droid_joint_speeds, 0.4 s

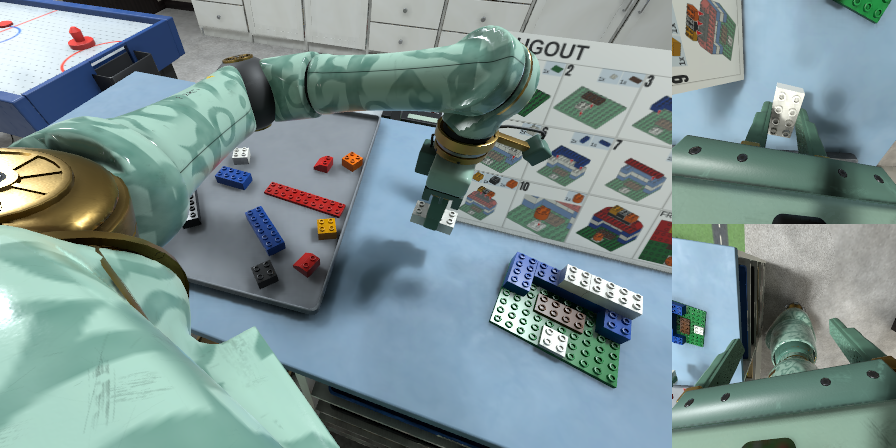R joints 158 75 -98 129 -112 148 -141, 339 -323 296, 0 0 -100, -63 -78 0, 110. L joints 88 43 -68 110 128 -130 45, 510 198 83, 0 0 -100, -91 -42 0, 30. Torso joints 179. Base. Head 50 51. Camera 191 58 444, 41 48 -78, 76 -65 0

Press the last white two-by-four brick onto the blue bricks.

[0.00, 0.00, 0.00, 0.00, 0.00, 0.00, 0.00, 0.00, 0.08, -0.92, -0.05, -0.85, -0.19, -0.11, -0.14, 1.00, 0.001, 0.000, 0.000, 0.000, 0.00, 0.00]
